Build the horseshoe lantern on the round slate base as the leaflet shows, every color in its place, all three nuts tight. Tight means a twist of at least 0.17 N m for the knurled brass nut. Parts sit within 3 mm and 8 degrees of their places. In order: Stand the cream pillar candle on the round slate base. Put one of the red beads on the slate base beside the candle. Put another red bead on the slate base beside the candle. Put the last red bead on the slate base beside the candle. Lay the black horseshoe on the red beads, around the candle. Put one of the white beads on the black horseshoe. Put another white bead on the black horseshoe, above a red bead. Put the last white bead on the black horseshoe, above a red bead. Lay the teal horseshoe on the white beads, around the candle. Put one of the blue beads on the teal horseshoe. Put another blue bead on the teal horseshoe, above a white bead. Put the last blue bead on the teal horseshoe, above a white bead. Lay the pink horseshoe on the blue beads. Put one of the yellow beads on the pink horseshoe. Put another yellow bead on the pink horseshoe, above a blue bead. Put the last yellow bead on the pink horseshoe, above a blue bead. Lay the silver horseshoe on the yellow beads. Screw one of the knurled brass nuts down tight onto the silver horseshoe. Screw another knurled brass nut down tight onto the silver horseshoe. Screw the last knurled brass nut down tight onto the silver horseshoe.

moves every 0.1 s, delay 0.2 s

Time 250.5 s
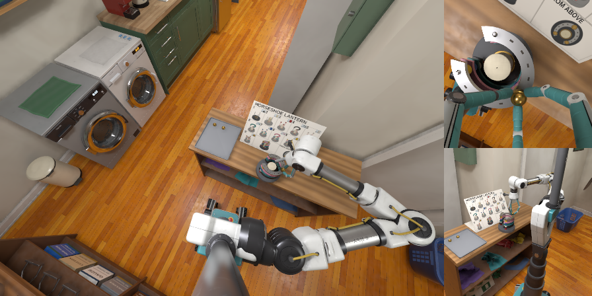C565 R580719314500600500594500466020t500484699i515509699m485508699e639646245

R498498499500462500500t500498500i502501500m498501500
R498498499500447500500t500497500i503501500m498501500
R499498499500437500500i503501500m498502500e501500495
R499499499500432500500t500497500m499501500
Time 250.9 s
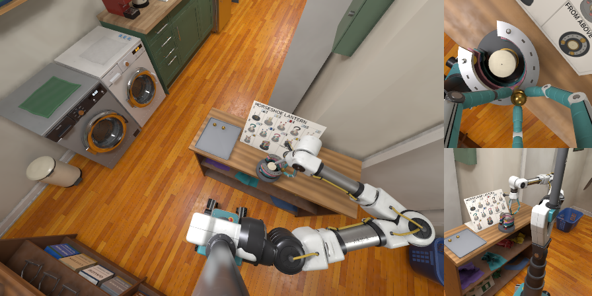C565 R580719314500600500600500499025t500482699i517510700m483509699e640646245

R499499499500430500500
R499499498500429500500
R499499499500429500500e501503496
R499499499500429500500
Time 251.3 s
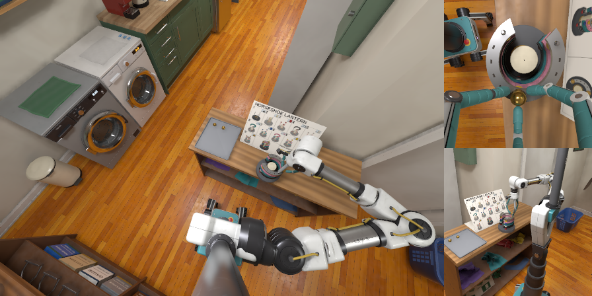C565 R580718314500600500569500572030t500479700i519511700m482511699e640646244

R499498500500429500500
R499499499500429500500e500500497
R499499500500430500500
R499499500500430500500
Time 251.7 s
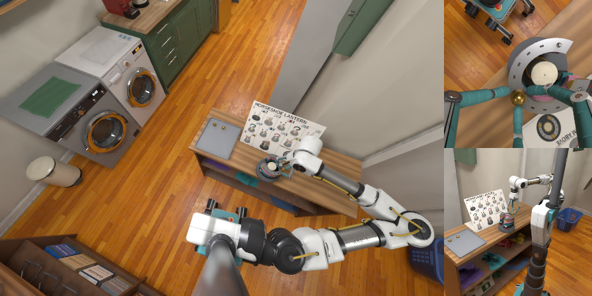C565 R580718314500600500491500600030t500478700i519511700m482511699e640647244

R499499499500430500500
R499499499500429500500
R499498500501429500500e500501497
R499499500501429499500
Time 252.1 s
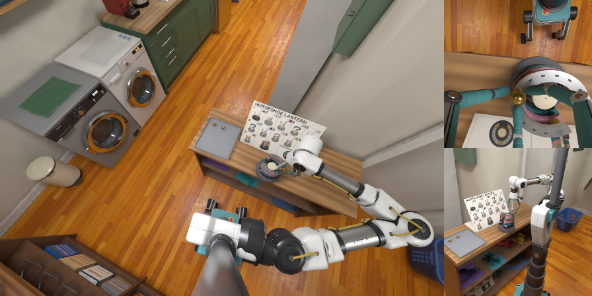C565 R580718314499600500419500559030t500478700i519511700m482511699e640648244

R498498500501429499500
R498499499500429500500
R498498500500429500500e500502498
R499499500500430500500
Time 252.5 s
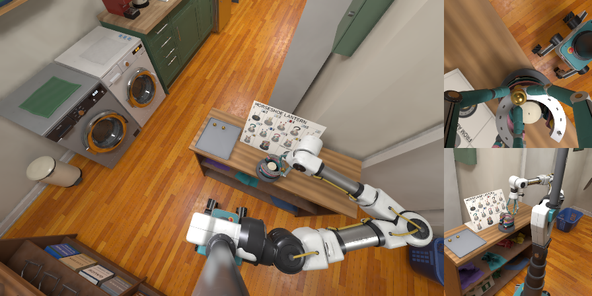C565 R581719314500600500403500477030t500478700i519511700m482511699e640648245

R498499499500430500500
R498499499500430500500e501502496
R498499499500429500500
R498499500501429500500
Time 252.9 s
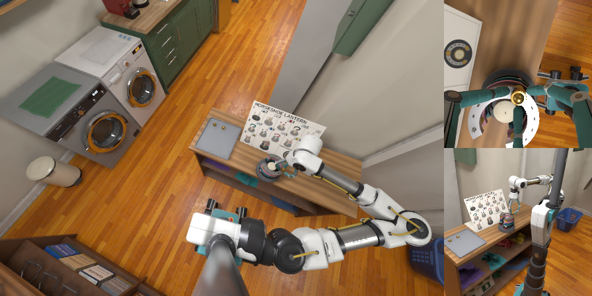C565 R580718314500600500453500412030t500478700i519511700m482511699e640648245

R498499499501429500500e500501496
R498499499501429500500
R498498499500442500500
R498499499500465500500
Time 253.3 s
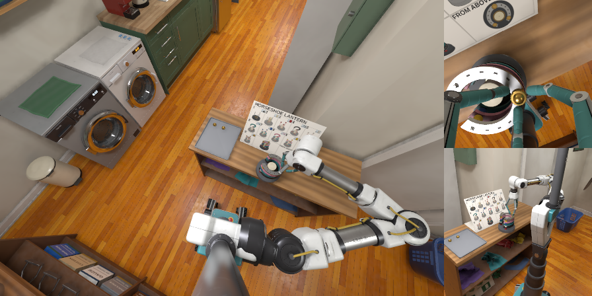C565 R580719314500600500537500407030t500478700i519511700m482511699e640649245

hold
hold
hold
hold
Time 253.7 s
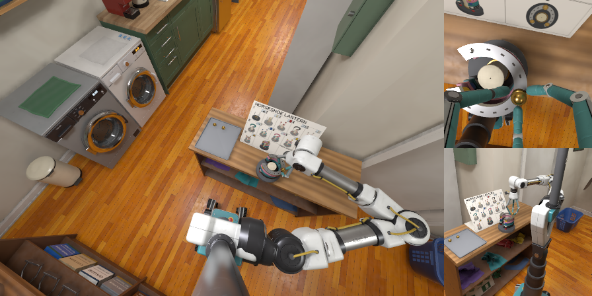C565 R580719314500600500571500430030t500478700i519511700m482511699e640649245

Rt500505500i495498500m504498500
hold
Rt500504500i496498500m504498500
Rt500503499i495497498m504497499
R499499500500512499500t500506497i490494496m509494496
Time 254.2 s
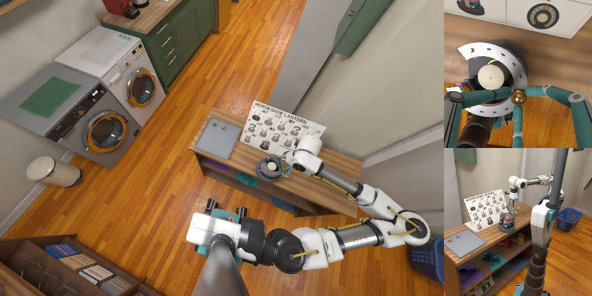C565 R580719314500600500571500429023t500483700i516510700m484509700e640649245

R499499500500535499500t500505498i491495497m508495497
R499498500500555500500i492496497e500498496
R499498500500565500500t500503499i494497498m505497498
R499498500500568500500m505496498
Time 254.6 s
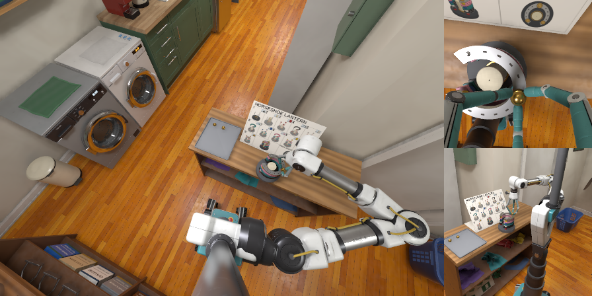C565 R580719314500600500552500415020t500485698i515508699m486509699e640649245

R499498499500569500500m506496498
R499498499500569499500t500504499i492497497m507494497e501499495
R499498499500569499500t500505499i490496497m508494497
R499498499500569499500m508494497
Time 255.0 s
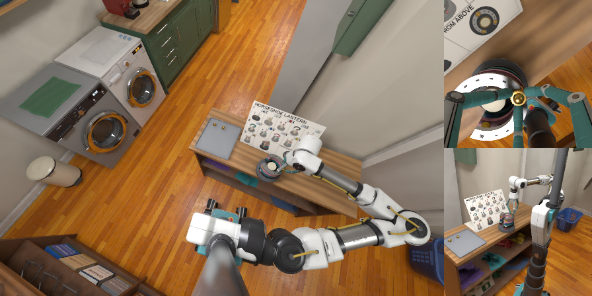C565 R580719314500600500473500404021t500484698i515508699m486509699e640649245

R499498499500570500500
R499498499500570500500t500505498m508494497e501499494
R499498498500569500500
R499498498500569500500
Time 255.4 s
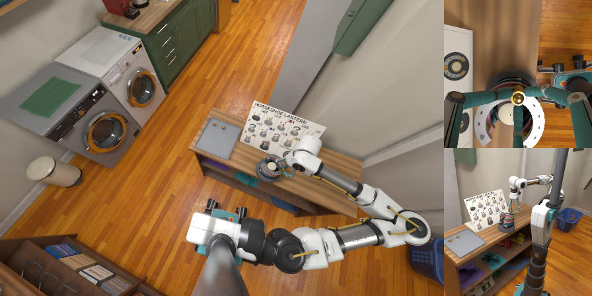C565 R580719314500600500411500455020t500484699i515508699m486509699e640649245

R499498498500569500500e500499496
R499498499500569500500
R498498499500569500500
R498498499500569500500e500499497
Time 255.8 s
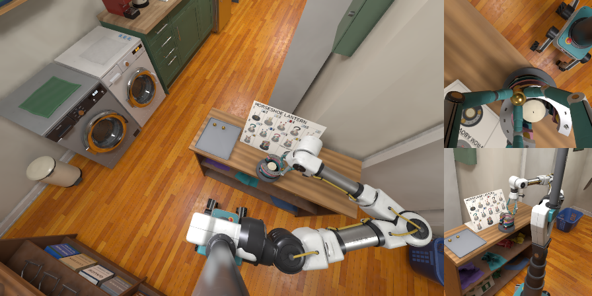C565 R581719314500600500407500536020t500485698i515509699m485509699e640648244

R498498499500570500500
R498498499500570500500
R498498499500569500500e500499497
R498498499500569500500
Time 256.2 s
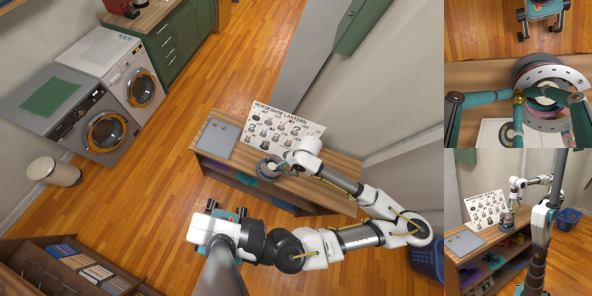C565 R580719314500600500465500594020t500484698i515508699m485508699e640647244

R498498499500569500500
R498498499500569500500
R498498499500569500500e500499497
R498498499500570500500
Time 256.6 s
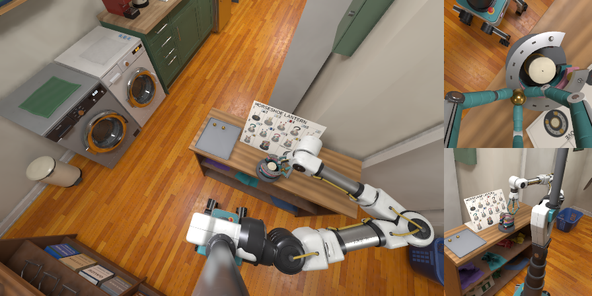C565 R580719314500600500546500589020t500485698i515508699m485508699e640647244

R498498500500570500500t500505499i490497497m508493497
R498498500500569500500e500497497
R498498500500569500500
R498497500500557499500
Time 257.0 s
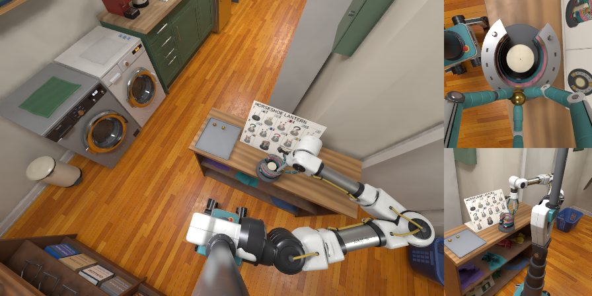C565 R580719314500600500597500525020t500484698i514509699m485508699e639646245

R498498499500535499500
Rt500503499i493496497m507494497
Rt500502499i495497498m506495497
hold
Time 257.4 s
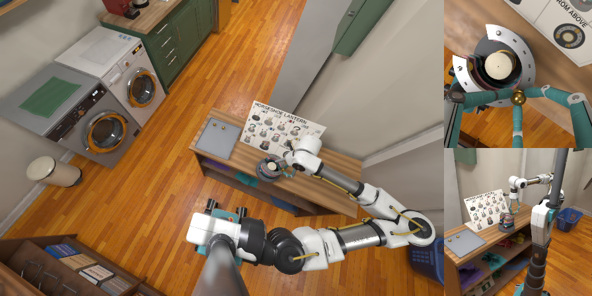C565 R580719314500600500594500465020t500485699i514509699m485508699e639646245

hold
R498498500500496500500t500501500i497499499m503498499
R498498499500491500500t500501500i499500500m500500501
R498497499500481500500t500499500i501500500m499500500
R498498499500470500500t500498500i502500500m499501500
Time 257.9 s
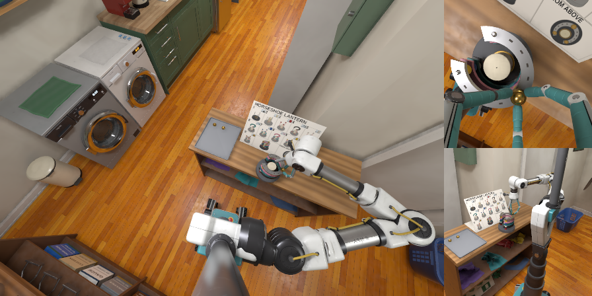C565 R580719314500600500594500466021t500484699i515509699m485508699e639646245

R499498499500454500500t500497500i502500500m498501500
R499498499500441500500m498501500e501501495
R499498499500433500500t500498500i501501500m498501500
R499499499500430500500t500498501i501501500m499501500
